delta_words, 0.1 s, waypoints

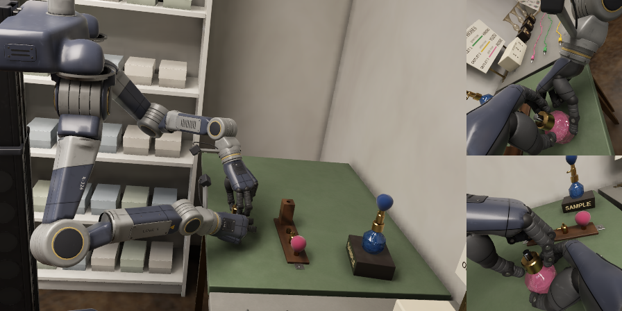R 81 666 1104, 9 57 82, 99 0 -10, 52, tips 16 14 124, 25 81 125, 6 81 125, -10 43 55, -22 42 50. L 82 625 1109, 10 99 -4, -49 8 87, 33, tips 14 -22 125, 24 -71 126, 6 -71 125, -10 -42 56, -22 -42 51. Base. Camera 697, 4 38 92, 99 -11 0

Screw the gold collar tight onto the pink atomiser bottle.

R down 2 tipaway 0 close 14t500532493i498484498m500485497r500500500l501499500 L down 1 near 1 ccw 22 open 1t500500500i500499500m500500500r500500503l501501504 B500500500
